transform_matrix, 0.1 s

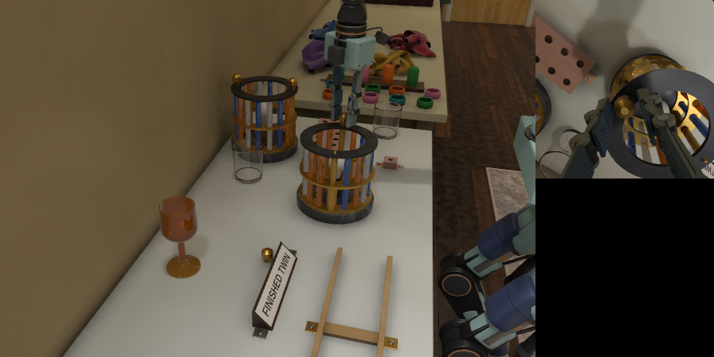R 494 17 197, 0 0 -100, -82 57 0, 33. Base. Camera 371 1114 669, 23 -83 -51, -96 -27 0
matrix: -0.570 -0.821 0.002 0.494 -0.821 0.570 0.001 0.017 -0.002 -0.001 -1.000 0.197; gripper: 0.033
base: 0.000 0.000 0.000

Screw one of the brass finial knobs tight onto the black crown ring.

matrix: -0.118 -0.993 0.001 0.494 -0.993 0.118 0.002 0.017 -0.002 -0.001 -1.000 0.198; gripper: 0.034
